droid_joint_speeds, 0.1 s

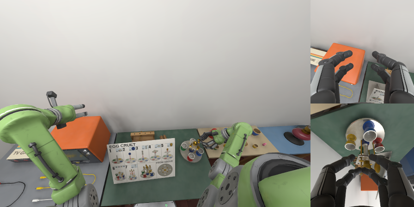R joints 52 -1 50 46 101 -155 -139, 409 -409 959, 18 59 -78, -95 30 0, 32, tips 18 -24 147, 18 24 146, -18 5 145, -18 -8 145. L joints 21 -26 85 96 59 -132 133, 507 317 1303, 76 12 -64, 15 -99 0, 46, tips 18 31 146, 18 -32 146, -18 -31 147, -18 31 146. Torso joints 826. Base. Camera 114 -14 1678, 72 -11 -69, -16 -99 0

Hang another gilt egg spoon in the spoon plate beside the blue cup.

[-0.01, 0.07, -0.21, 0.08, -0.13, 0.14, -0.15, 0.75, 0.000, 0.000, 0.000, 0.000, 0.000, 0.000, 0.000, 0.000, 0.000, 0.000, 0.000, 0.000, 0.00, 0.00, 0.00, 0.00, 0.00, 0.00, 0.00, 0.63, 0.000, 0.000, 0.000, 0.000, 0.000, 0.000, 0.000, 0.000, 0.000, 0.000, 0.000, 0.000, 0.000, 0.000, 0.000, 0.00]
